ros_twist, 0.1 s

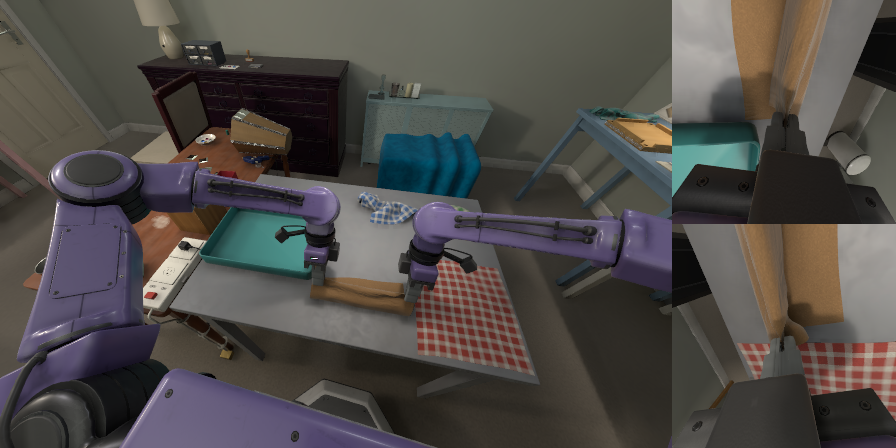R 397 -107 61, -30 -2 -95, 95 4 -30, 3. L 387 126 62, -30 -1 -95, -95 -4 30, 5. Base. Camera 126 18 590, 64 15 -75, 23 -97 0

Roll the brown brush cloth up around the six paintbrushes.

right_twist: {linear: {x: 0.036, y: -0.001, z: -0.013}, angular: {x: -0.06, y: 0.12, z: 0.01}}
right_gripper: {position: 0.004}
left_twist: {linear: {x: 0.034, y: -0.003, z: -0.017}, angular: {x: 0.07, y: 0.16, z: 0.01}}
left_gripper: {position: 0.005}
cmd_vel: {linear: {x: 0.000, y: 0.000}, angular: {z: 0.00}}
